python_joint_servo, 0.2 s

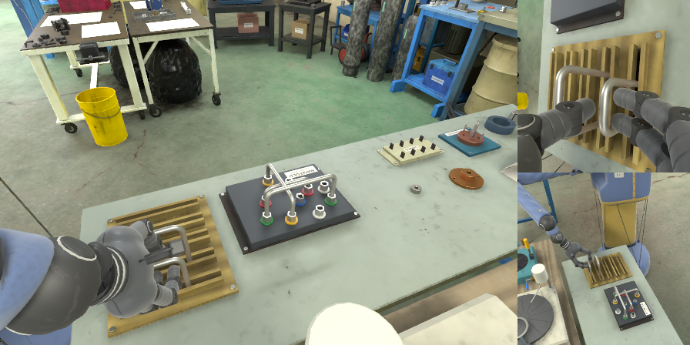R joints 109 77 -123 116 -43 19 -143, 655 -365 119, 16 60 -79, 14 -80 -58, 17, tips 0 -21 176, 15 19 178, -15 19 178. Torso joints 622. Camera 759 -699 562, 15 76 -63, 98 -20 -1
arm.servo_j([1.895, 1.336, -2.148, 2.021, -0.757, 0.339, -2.488])
arm.gripper.move(0.017)
arm.move_thumb(0.000, -0.021, 0.176)
arm.move_index(0.015, 0.019, 0.178)
arm.move_middle(-0.015, 0.019, 0.178)
torso.move(0.622)

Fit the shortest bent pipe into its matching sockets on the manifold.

arm.servo_j([1.892, 1.337, -2.148, 2.023, -0.752, 0.336, -2.488])
arm.gripper.move(0.010)
arm.move_thumb(0.000, -0.017, 0.176)
arm.move_index(0.015, 0.016, 0.178)
arm.move_middle(-0.015, 0.014, 0.178)
